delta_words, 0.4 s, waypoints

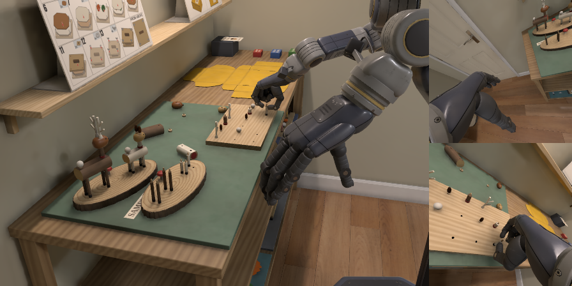R 148 521 1249, -7 100 5, -80 -8 60, 4, tips 17 33 106, 18 61 108, 7 43 74, -10 40 66, -22 39 60. L 124 332 513, 0 100 0, 99 0 12, 96, tips 15 12 123, 21 -106 124, 4 -106 125, -13 -107 122, -28 -104 102. Base. Camera 565, -2 45 89, 100 3 0

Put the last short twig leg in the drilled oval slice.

R down 1 near 1 close 4t500504500i500495500m500500499r500501499l501500499 L right 0 B500501500
